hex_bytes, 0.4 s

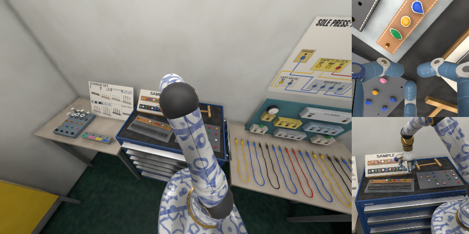R -26 581 513, 0 100 0, 18 0 98, 22, tips 0 -19 133, 16 10 132, -16 9 132. Base. Camera 1605, 0 74 67, 100 0 0

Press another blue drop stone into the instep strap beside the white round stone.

3548DC84A7F381DAA5D8F800800800800800800800800800800800800
